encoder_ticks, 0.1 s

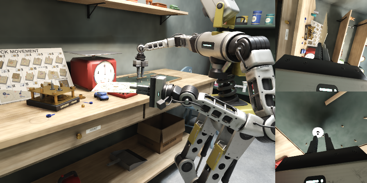R joints 69 94 -82 82 -86 77 52, 319 -598 61, 0 0 -100, -90 -43 0, 24. L joints -4 32 -7 125 49 -23 76, 486 171 168, 86 -50 0, 0 0 100, 1. Torso joints 437. Base. Camera 598 914 370, -17 -95 -27, -99 16 3
2831,3120,1111,2986,1064,2925,2643,24,2004,2417,1971,3466,2609,1790,2911,1,437,0,0,2048

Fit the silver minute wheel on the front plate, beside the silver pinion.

2825,3120,1106,2985,1065,2912,2643,24,2003,2417,1970,3465,2611,1798,2908,0,437,0,0,2048
